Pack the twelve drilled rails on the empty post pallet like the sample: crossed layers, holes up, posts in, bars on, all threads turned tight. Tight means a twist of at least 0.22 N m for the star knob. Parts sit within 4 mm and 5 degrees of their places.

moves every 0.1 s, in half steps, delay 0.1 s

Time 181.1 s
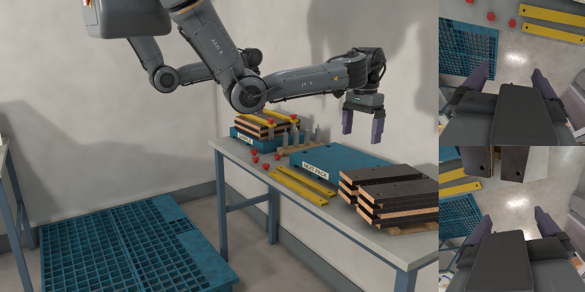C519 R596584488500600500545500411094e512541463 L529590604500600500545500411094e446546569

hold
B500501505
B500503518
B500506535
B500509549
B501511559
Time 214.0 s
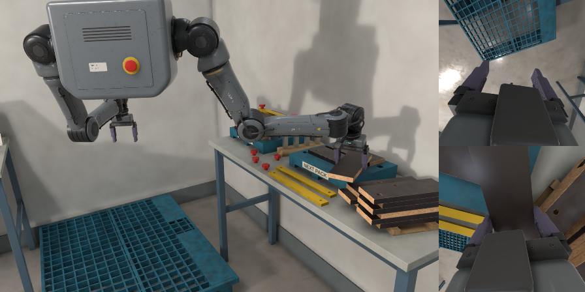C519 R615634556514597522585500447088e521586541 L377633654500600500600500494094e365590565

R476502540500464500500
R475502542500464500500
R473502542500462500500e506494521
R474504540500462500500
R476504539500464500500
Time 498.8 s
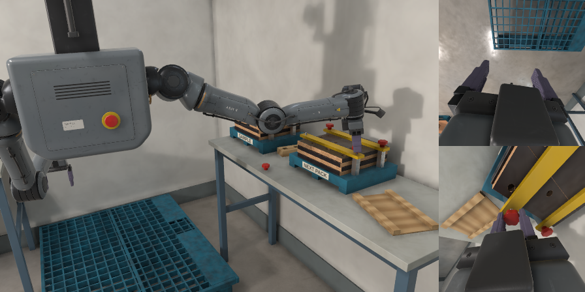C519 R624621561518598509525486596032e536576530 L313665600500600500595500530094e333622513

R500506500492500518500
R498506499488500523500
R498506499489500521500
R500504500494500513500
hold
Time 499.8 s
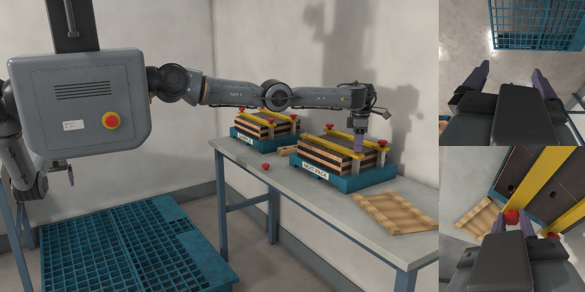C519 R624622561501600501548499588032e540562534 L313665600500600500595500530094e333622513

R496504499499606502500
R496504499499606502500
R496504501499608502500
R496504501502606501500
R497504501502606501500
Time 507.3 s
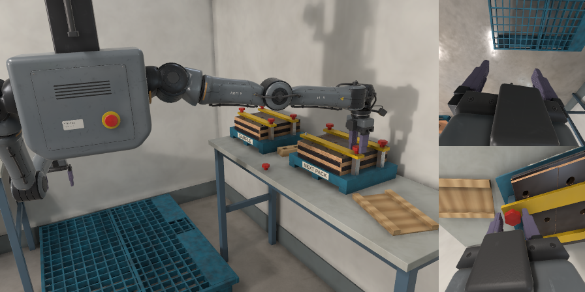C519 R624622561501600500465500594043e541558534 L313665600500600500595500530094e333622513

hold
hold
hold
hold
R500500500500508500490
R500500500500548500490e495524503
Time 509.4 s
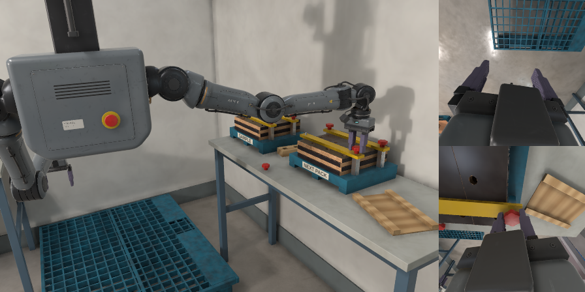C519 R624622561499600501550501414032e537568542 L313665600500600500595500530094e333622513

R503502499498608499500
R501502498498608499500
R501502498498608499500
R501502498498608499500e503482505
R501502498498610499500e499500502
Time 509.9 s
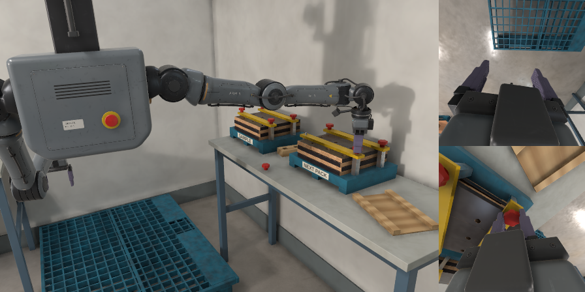C519 R624622561500600501450501413032e538559545 L313665601500600500595500530094e333622513

R501502498498608499500e497506501
R501502498497608501500e501500498
R499502497497608501500e500498500
R499502497498608499500e499504502
R498502499498610499500e499504502
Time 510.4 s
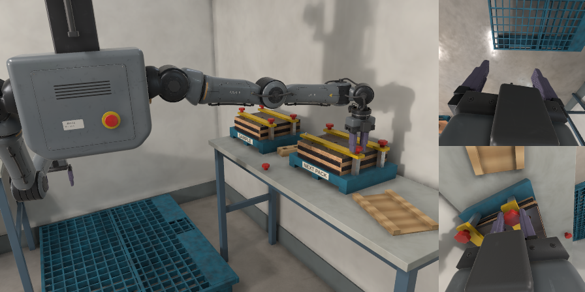C519 R624622561500600501400500499032e538560545 L313665600500600500595500530094e333622513

R498502499500610500500e502496501
R500502500500608500500e500500500
R500502500500608500500e501506498
R500502500500610500500e500498500
R500502500500610500500e500498500
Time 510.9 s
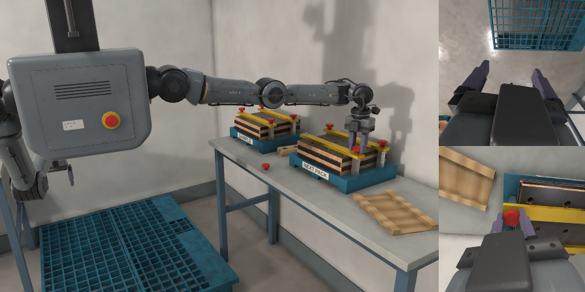C519 R624622561500600500449500586032e538559545 L313665600500600500595500530094e333622513

R500502500500602500500e500498500
R500502500500562500500
R500502500500520500500
hold
hold
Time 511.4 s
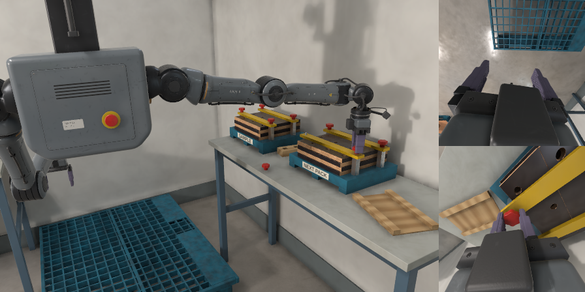C519 R624623561500600500506500600032e538558545 L313665600500600500595500530094e333622513

R500502500501500498511
hold
hold
hold
hold
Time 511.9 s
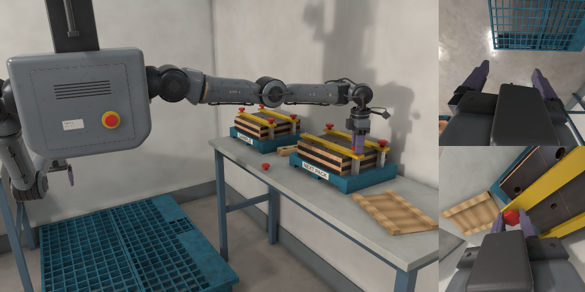C519 R624623561500600500507500600044e538559545 L313665600500600500595500530094e333622513

hold
R500498500500474500500
R500498500500430500500
R500500500500402500500
R500500500500392500500e496538488
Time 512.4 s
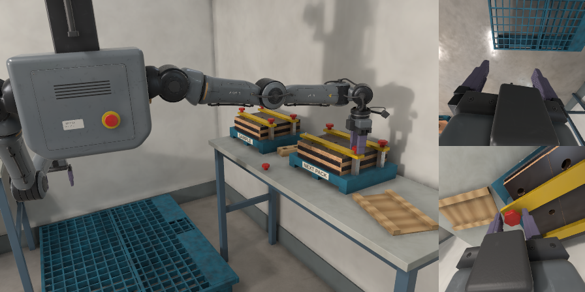C519 R624623561501600500472500596043e537563545 L313665600500600500595500530094e333622513

R500500500500390500500
R500500500502392501500
R500500500501392503500
R500500500500390500500
R500500500500392500500
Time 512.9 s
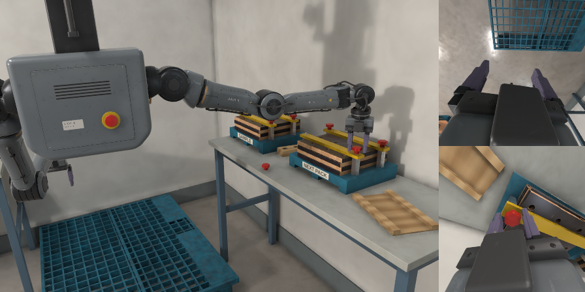C519 R624622561500600500403500523043e536571541 L313665600500600500595500530094e333622513

R500502500500392500500
R500500500502392501500
R500500500502392501500
R501500498500392500500e508488484
R500500500500392500500
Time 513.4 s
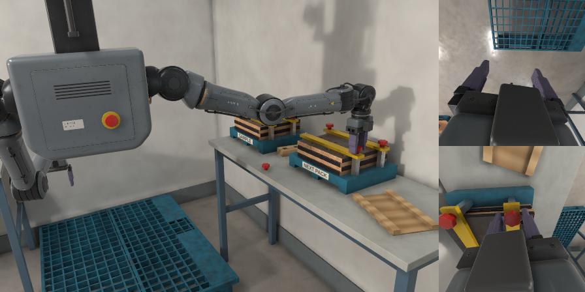C519 R624623561500600500431500427043e537571537 L313665600500600500595500530094e333622513

R500500500502392501500
R500500500502392501500
R500498500500390500500
R500500500500392500500
R500500500500392500500e511460491
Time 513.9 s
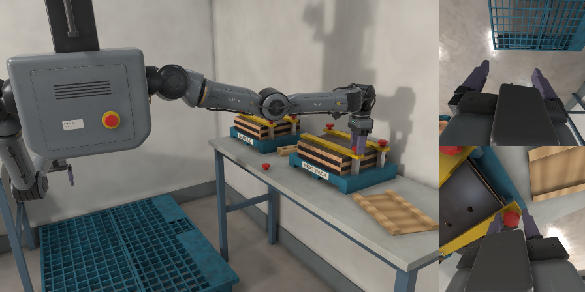C519 R624623561500600500529500404043e540564535 L313665600500600500595500530094e333622513

R500500500500392500500
R502498501500392500500
R500500500500392500500e502494501
R500500500500390500500e500502500
R500502500499390502500e499504504
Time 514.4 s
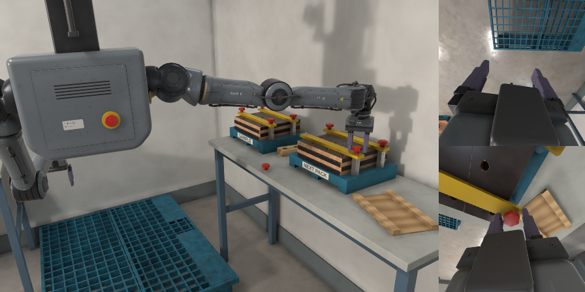C519 R624623561500600500597500476043e541559534 L313665600500600500595500530094e333622513

R500500500500392500500
R500500500500392500500
R501500498500390500500e501496498
R500498500500390500500e498508499
R500500500500392500500
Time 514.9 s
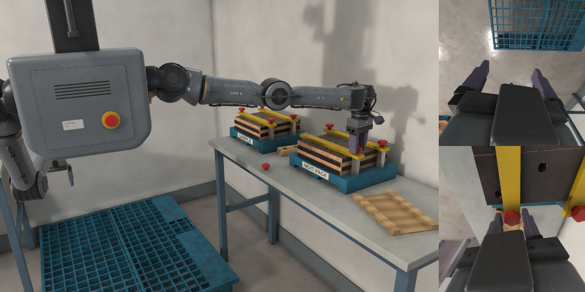C519 R624623561500600500569500572043e541559534 L313665600500600500595500530094e333622513

R500502500500390500500e500500500
R502500501500390500500
R500500500500392500500e500500500
R500498500500416500500
R500500500500460500500
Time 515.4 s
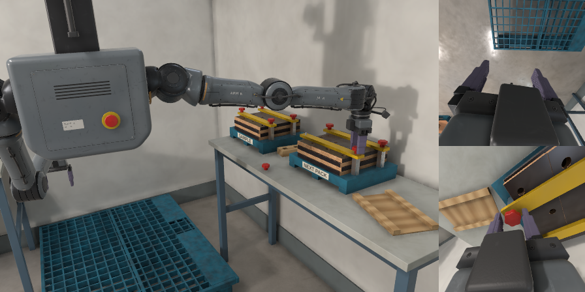C519 R624623561500600500475500597043e541559534 L313665600500600500595500530094e333622513

hold
hold
R500500500500500500480
hold
hold
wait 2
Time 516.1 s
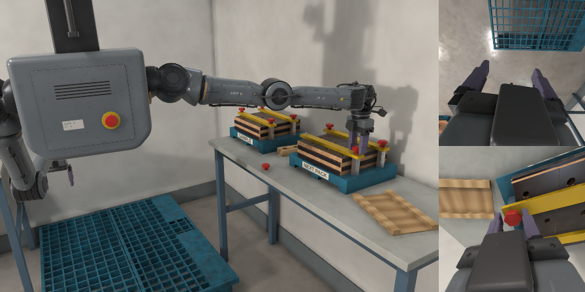C519 R624623561500600500465500594035e541558534 L313665600500600500595500530094e333622513

hold
hold
hold
R500500500500526500490
R500500500500570500500
R500500500501600498500
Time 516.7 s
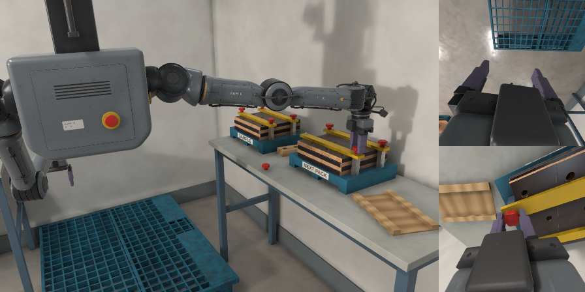C519 R624623561500600500489500599033e541560534 L313665600500600500595500530094e333622513

R500500500501608498500
R502500501500608500500
R502500501500608500500
R502500501501610498500
R502500501499610497500
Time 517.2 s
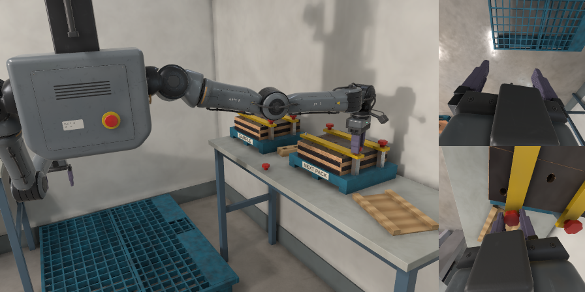C519 R624623561499600500580500559033e538569536 L313665600500600500595500530094e333622513

R504500501499608497500
R504500501499608497500
R503500499499608497500
R503500499499608497500
R503500499499608497500
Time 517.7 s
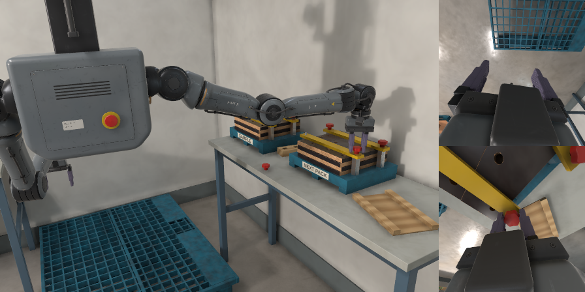C519 R623623561499600500592501460033e536572539 L312665600500600500595500530094e333622513

R503500499498608499500
R503500499498608499500
R503500499496608499500
R503500499496608499500
R503500499498608499500
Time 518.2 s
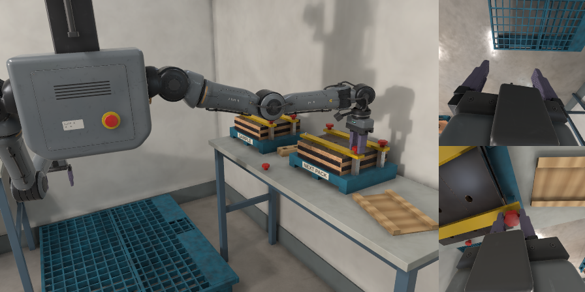C519 R624623561499600501512501401033e537567543 L313665601500600500595500530094e333622513

R501500498498610499500
R501500498498610499500
R501500498498608499500e504476506
R501500498497608501500e499492502
R501500498497608501500e501500498
